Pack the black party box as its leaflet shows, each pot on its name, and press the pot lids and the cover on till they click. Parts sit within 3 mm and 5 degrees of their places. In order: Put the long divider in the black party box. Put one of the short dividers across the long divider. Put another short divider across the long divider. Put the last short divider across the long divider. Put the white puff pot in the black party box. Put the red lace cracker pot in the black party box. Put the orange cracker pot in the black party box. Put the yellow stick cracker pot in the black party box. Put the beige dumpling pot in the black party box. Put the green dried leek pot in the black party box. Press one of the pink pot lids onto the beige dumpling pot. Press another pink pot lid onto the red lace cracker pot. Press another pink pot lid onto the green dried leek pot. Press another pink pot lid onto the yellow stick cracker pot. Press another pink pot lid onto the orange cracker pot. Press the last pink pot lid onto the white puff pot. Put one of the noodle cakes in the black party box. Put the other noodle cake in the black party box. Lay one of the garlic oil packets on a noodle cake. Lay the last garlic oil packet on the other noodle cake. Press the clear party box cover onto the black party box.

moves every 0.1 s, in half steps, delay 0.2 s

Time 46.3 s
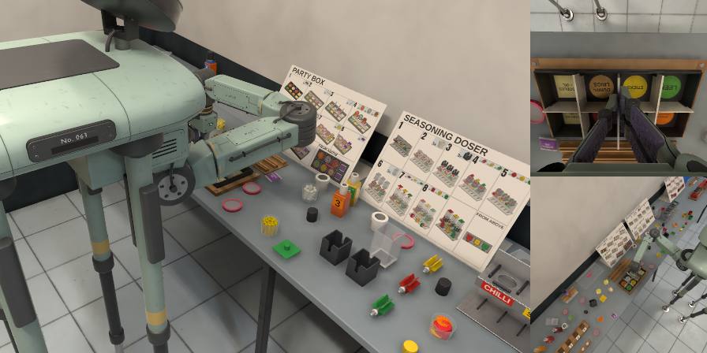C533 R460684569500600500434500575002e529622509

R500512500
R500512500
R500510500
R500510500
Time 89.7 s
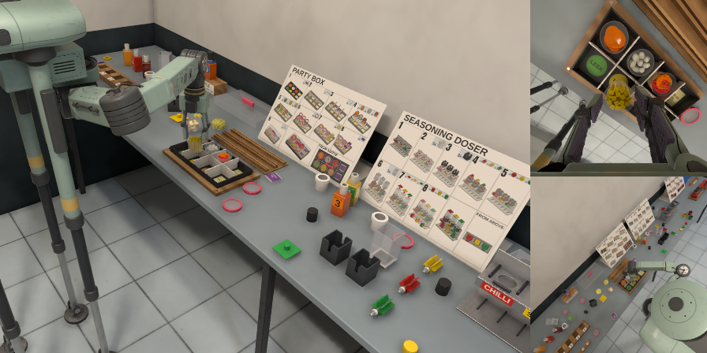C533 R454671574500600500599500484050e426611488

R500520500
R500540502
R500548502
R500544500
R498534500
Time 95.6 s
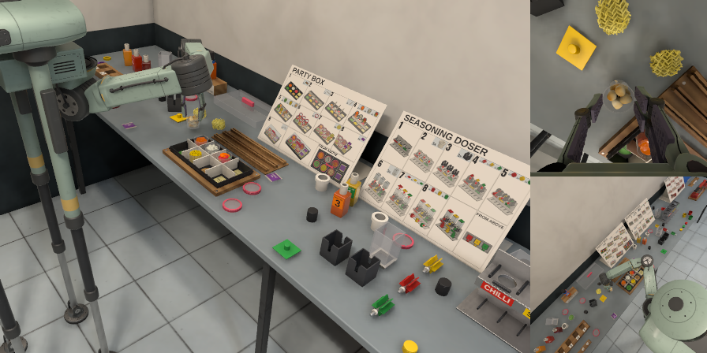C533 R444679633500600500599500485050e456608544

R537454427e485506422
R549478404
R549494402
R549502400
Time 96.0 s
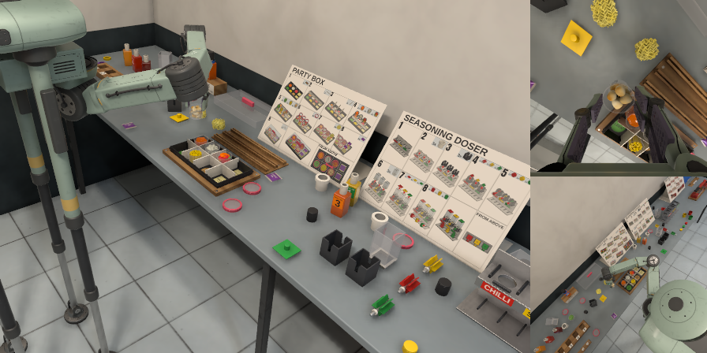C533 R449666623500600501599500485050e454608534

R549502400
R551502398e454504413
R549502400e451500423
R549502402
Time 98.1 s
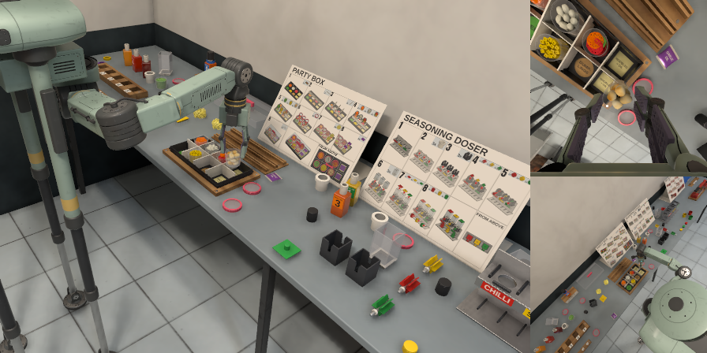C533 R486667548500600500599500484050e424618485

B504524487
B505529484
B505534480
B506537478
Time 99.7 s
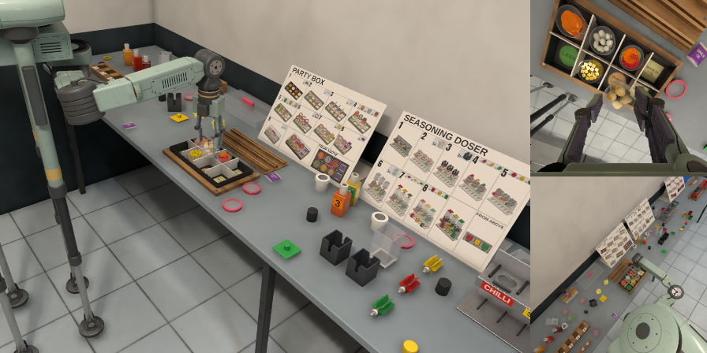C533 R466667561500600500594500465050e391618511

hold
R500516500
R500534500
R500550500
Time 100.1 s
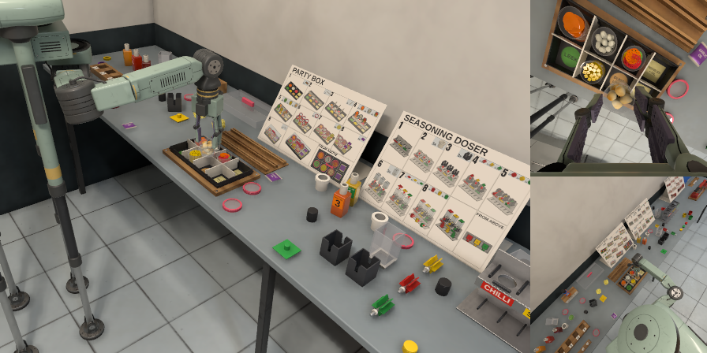C533 R465667561500600500593500464050e390618512

R500554498
R500550498
R500540500
R500530502
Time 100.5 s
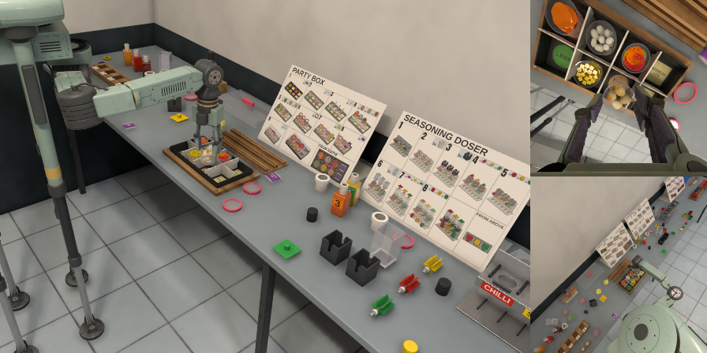C533 R465676561499600500593500464050e390622511

R500522500
R500516500
R500510500
R500506500
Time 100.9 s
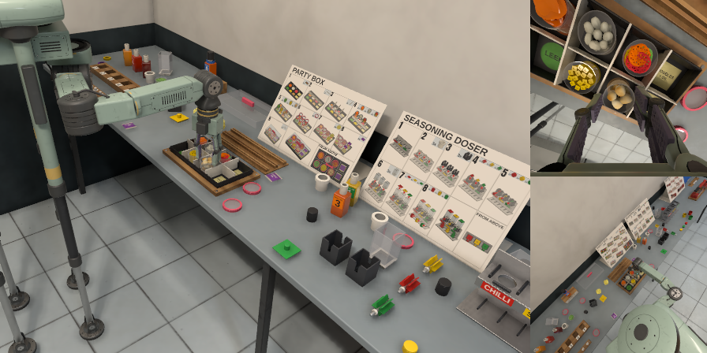C533 R465683561500600500593500464050e390626511

hold
hold
hold
R500500500500500500510
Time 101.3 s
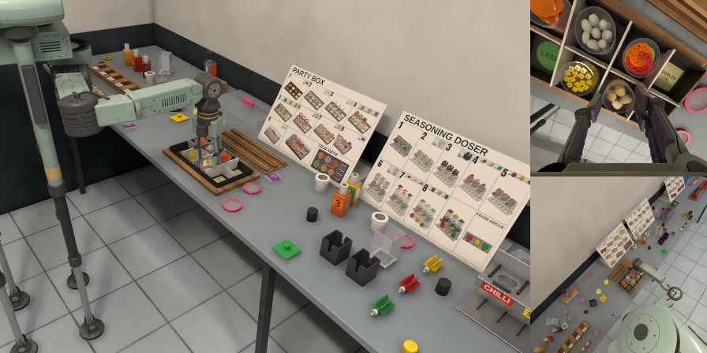C533 R465684561500600500593500464050e390626510

R500500500500500500505
hold
hold
hold
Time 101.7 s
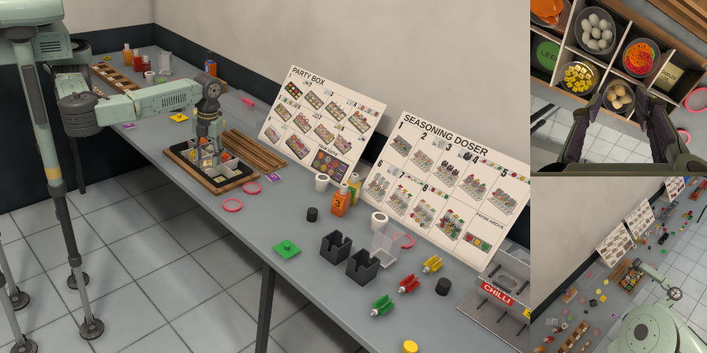C533 R465684561500600500593500464055e390626510

hold
R500496500
R498476504
R495456514500500500507
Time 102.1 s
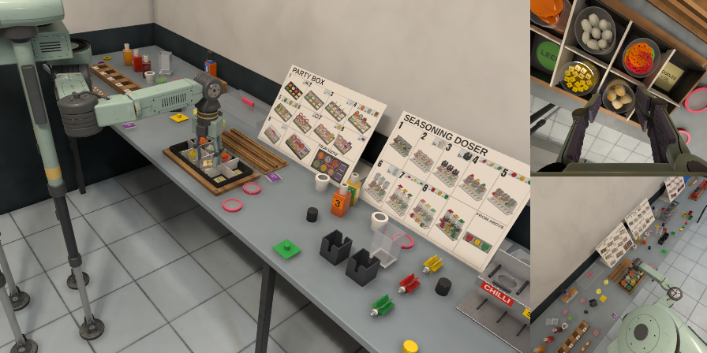C533 R465684561500600500593500464055e390626510

R482454543
R469466576
R461482597
R456492607
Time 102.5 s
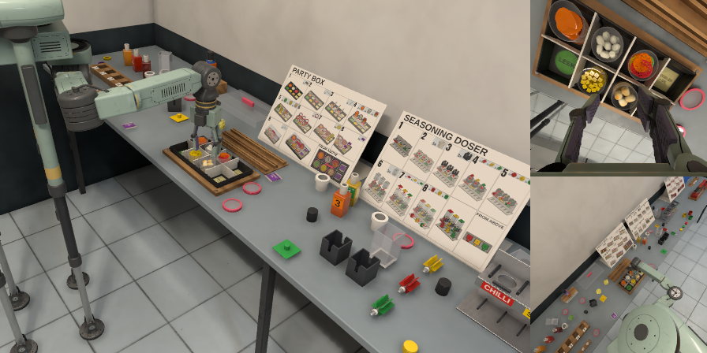C533 R463676567500600500593500464062e391623511

R454500608
R454500608
R456500609502498500500
R456500609
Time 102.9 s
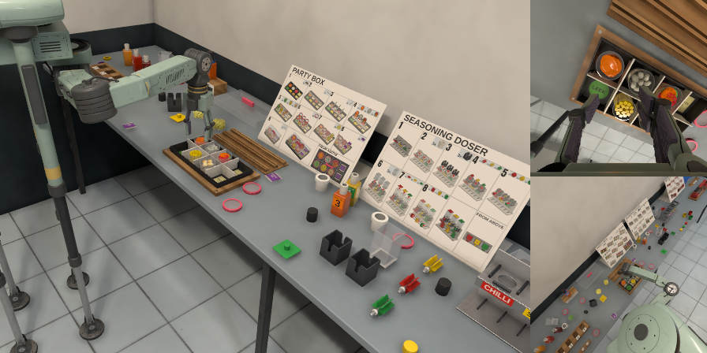C533 R453675589500600499593500464062e398619516

R454502610
R454500608
R456500607
R456500609
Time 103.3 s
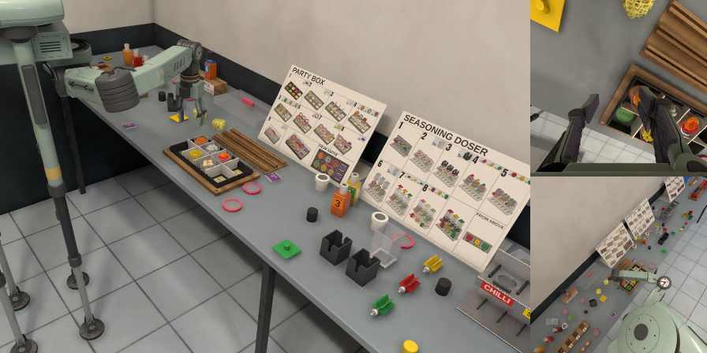C533 R444675611500600500594499465062e410615525

R454502610500498502500e569490584
R454502608
R456500609502498500500
R456500609
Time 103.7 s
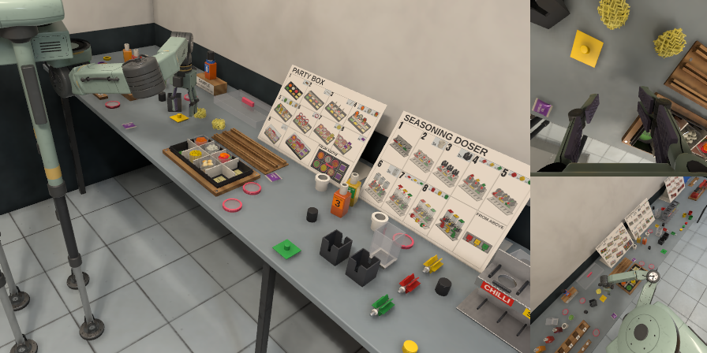C533 R434675634500600499594500466062e424611541

R456500607
R454500608
R454500608
R456500607502498500500
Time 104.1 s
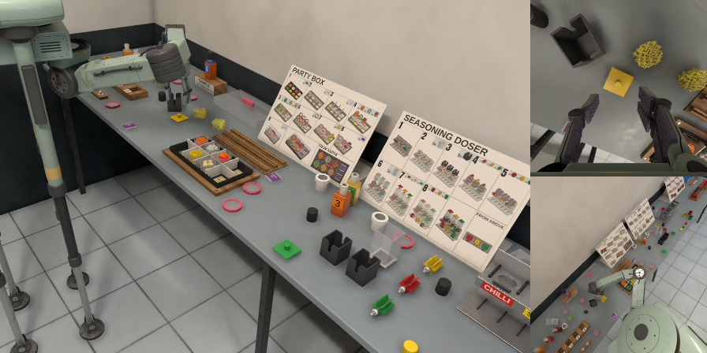C533 R425675656500600499594500466062e435608564

R456500609
R456500607
R454500608
R456500607
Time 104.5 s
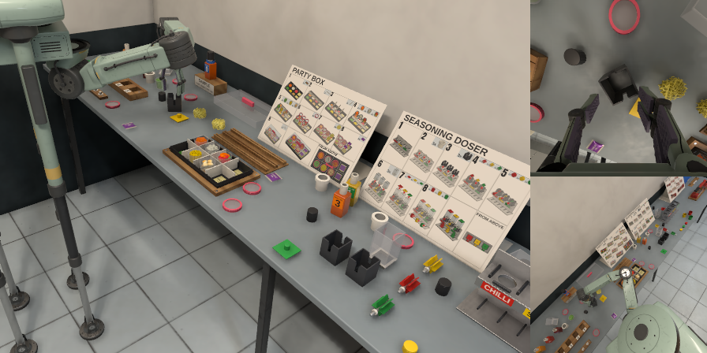C533 R416675679500600499594500467062e440606589

R456500609502498500500
R456500609
R456500607
R456500605
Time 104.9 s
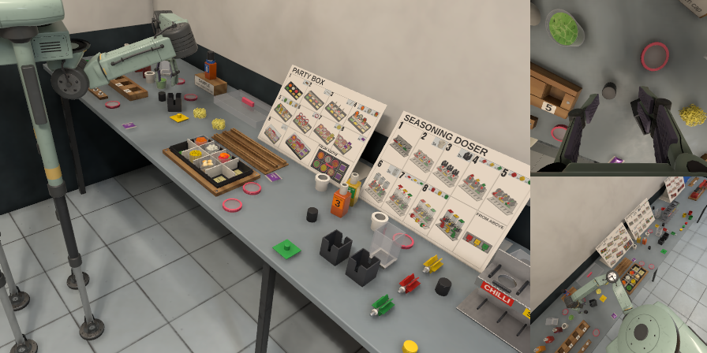C533 R406675701499600499595500467062e437607614

R459500601
R464502593
R474502570
R481500551
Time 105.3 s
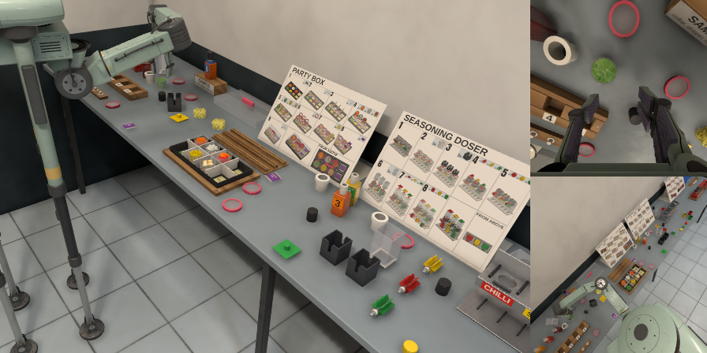C533 R397675723499600499595500467062e429609636

R494500524
R499500508
R502500500
hold
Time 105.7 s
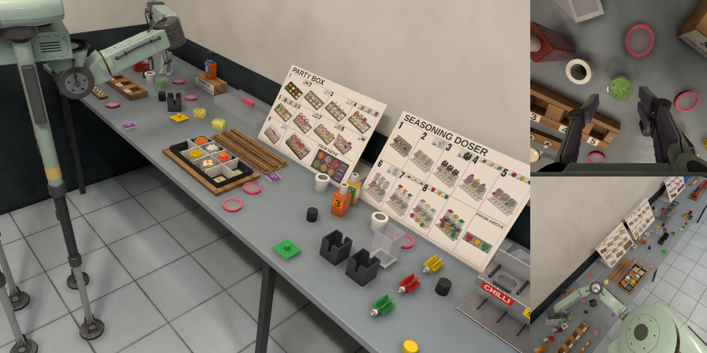C533 R393675731500600500595500468062e423611646

R502502500
R504514500
R504528500500498498500
R504536500
R502536500500500500500
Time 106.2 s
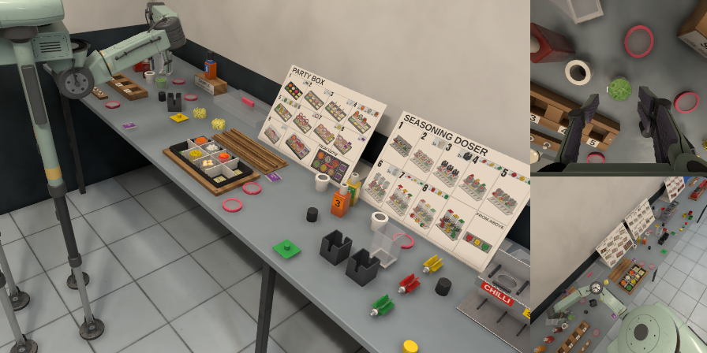C533 R394676732500600500595500468062e423611646

R502532500
R500526500
R500514500
hold
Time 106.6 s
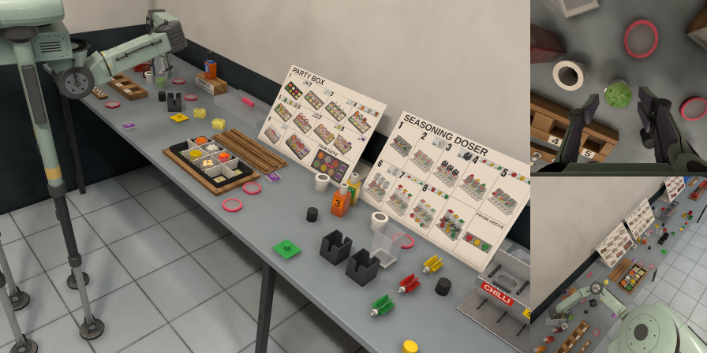C533 R394684732500600500595500468062e424615646

R500500500
hold
R500500500500500500485
hold
hold
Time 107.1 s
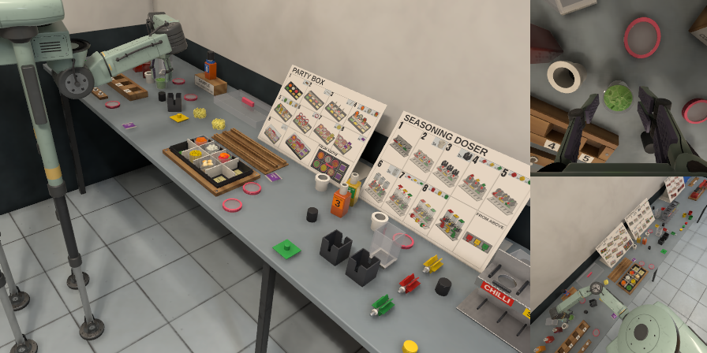C533 R394685732500600500595500468062e424616647

hold
hold
hold
hold
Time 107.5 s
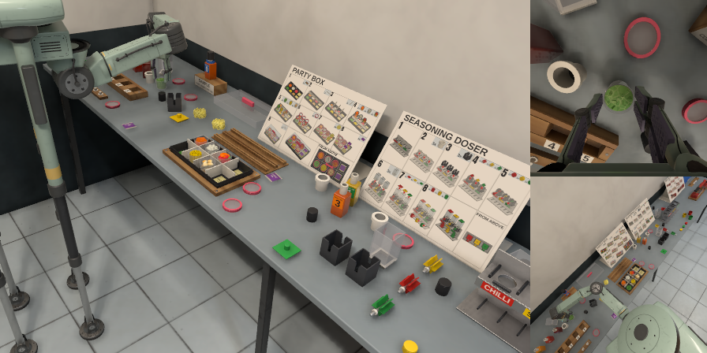C533 R394685732500600500595500468050e424616647

hold
R500476500
R500450500
R500424498
R503412486498504500500
R514418457500510500500
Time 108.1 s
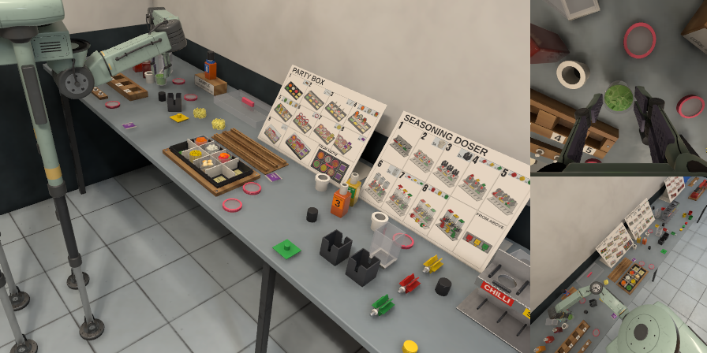C533 R394679732500600500595500468050e424613646

R525436426500518500500e535468429
R533458403500522500500e550494412
R533472399498524502500e548502408
R536476393498526502500e541492399
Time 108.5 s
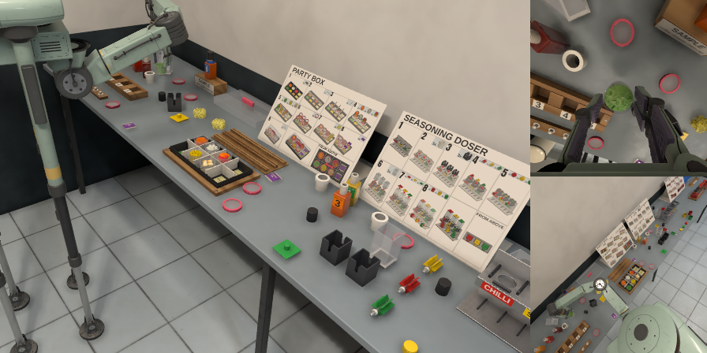C533 R398663721501600501591500460050e426605638

R536478395498526502500
R536478393498528500500e524486392
R536478393498530500500e525512396
R536480393498532502500e521518396
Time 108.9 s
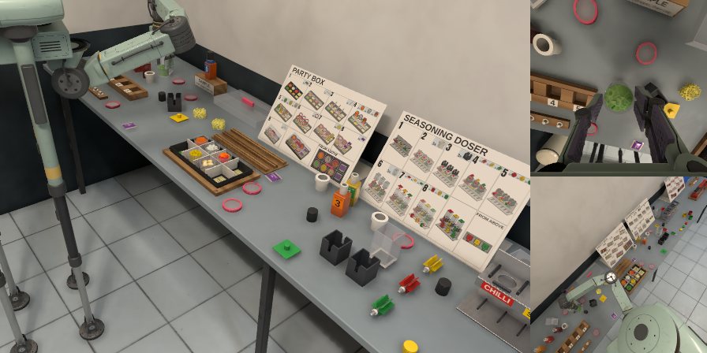C533 R405658699500600501583500444050e435603617

R536482391498534502500e510506390
R534486393498534500500e498496389
R534488393498534500500
R536494393498532502500
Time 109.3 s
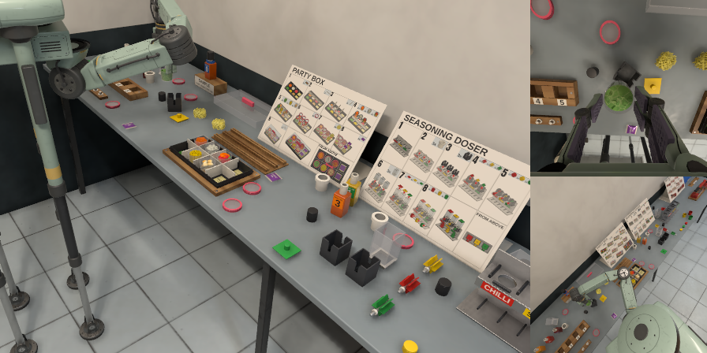C533 R413654677500600501567500426050e439604594

R538498391498534502500
R536502393498534502500
R534506393498534500500
R534512393498532500500e448506389
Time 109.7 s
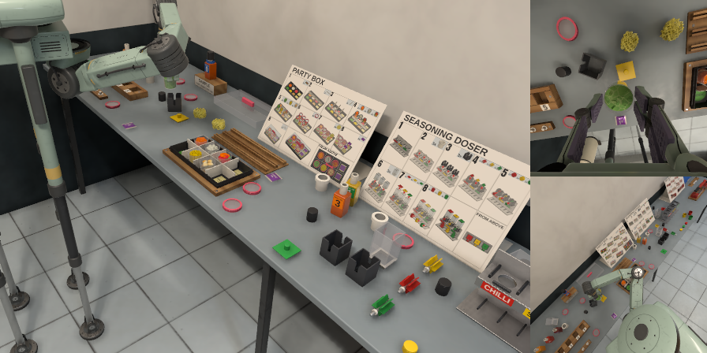C533 R420652654500600501548501412050e436605569

R536514393498532500500e441510392
R536518395498532502500e439518400
R536520393500532502500e434526406
R536522393500530500500e431530414
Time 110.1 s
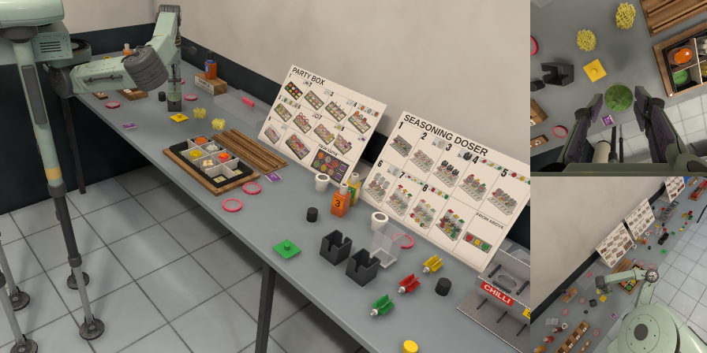C533 R427655632500600500526500403050e425607545

R534522395498528500500
R534524395498528500500
R536526395498526500500
R533532403498522500500
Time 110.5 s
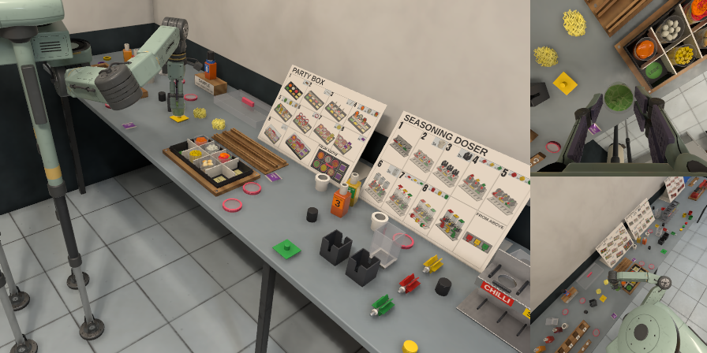C533 R434659610499600500504500400050e411613526

R530538412498520500500e431500460
R522538436498514500500e444490471
R512532461498510498500
R506526482
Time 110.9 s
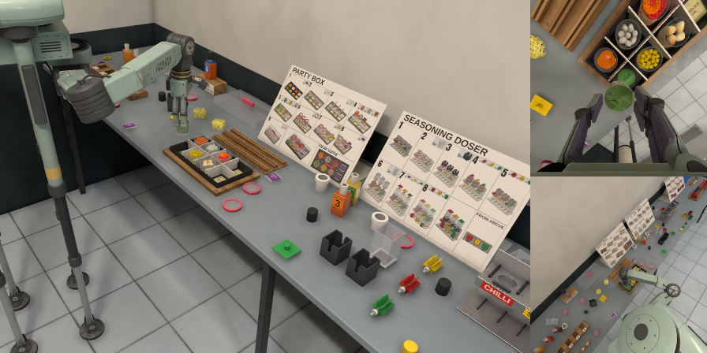C533 R441666591499600500489500401050e396618515

R503516492500504500500
R502506498500502500500
hold
hold
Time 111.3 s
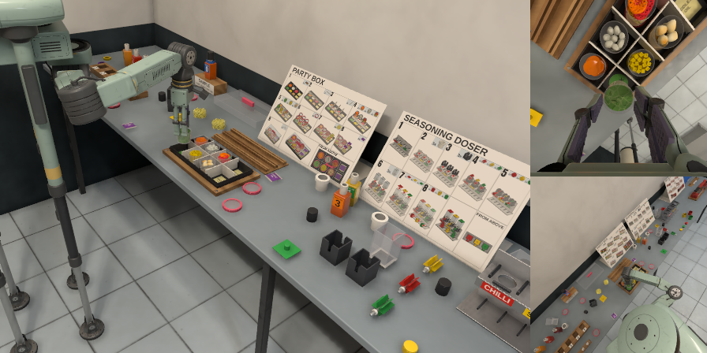C533 R442671587500600500485500401050e392618513

hold
R500520500
R500540500
R500548500
R500544500
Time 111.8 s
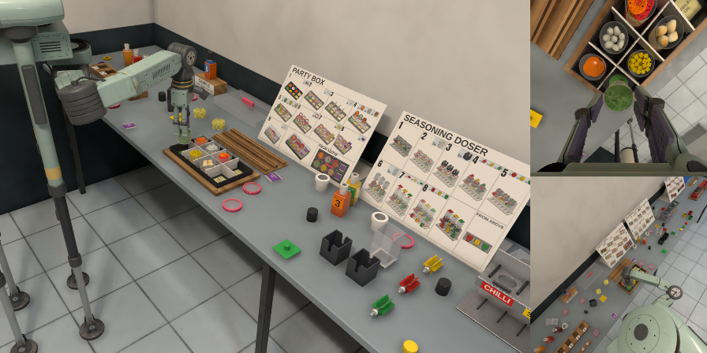C533 R442672587500600500485500401050e392619512

R500534500
R500522500
R500514502
R500512500
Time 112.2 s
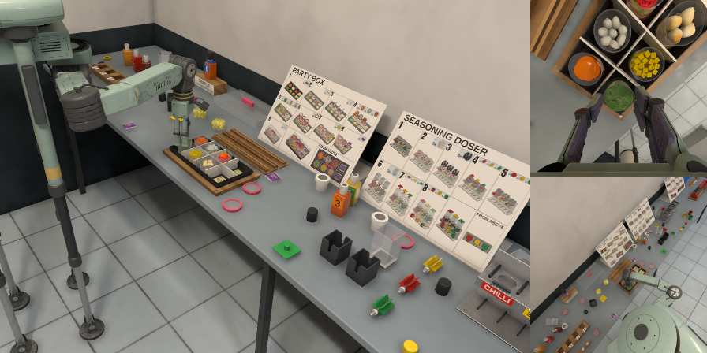C533 R442682587500600500485500401050e392623512

hold
hold
hold
R500500500500500500505
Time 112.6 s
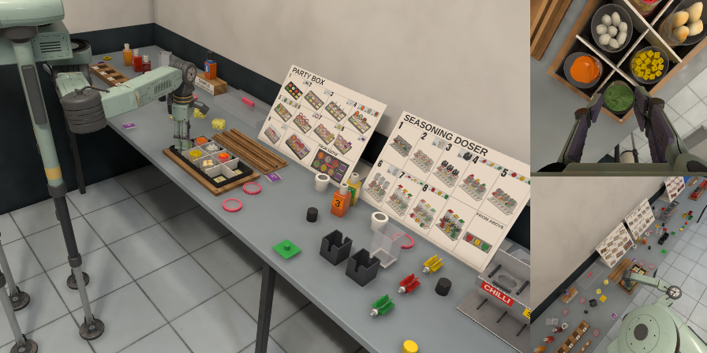C533 R442684587500600500485500401050e392624512

hold
hold
hold
hold
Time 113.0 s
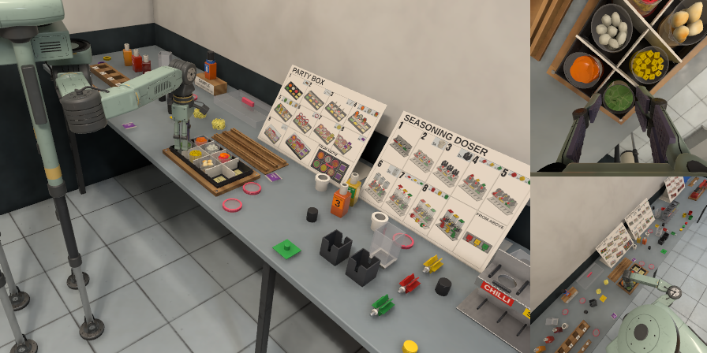C533 R442684587500600500485500401055e392624512

hold
R500478504
R497456514500500500514
R492452543
R485466575
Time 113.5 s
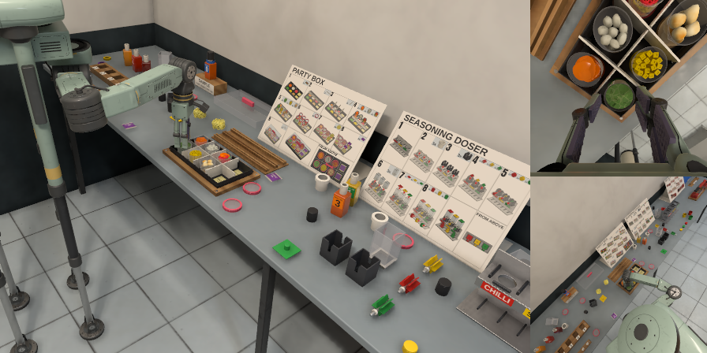C533 R442681588500600500485500401055e393624512

R481480599
R478492608
R478498614
R478502612e585486580
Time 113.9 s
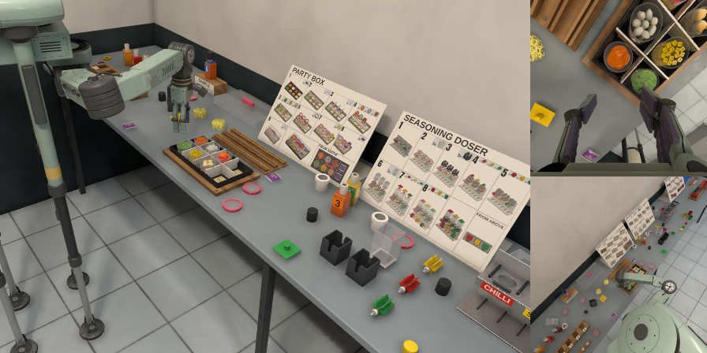C533 R439675604500600500485500401069e402617519

R478502610e580488588
R480500611e574486591
R478500612e567482600
R478500610e559486602
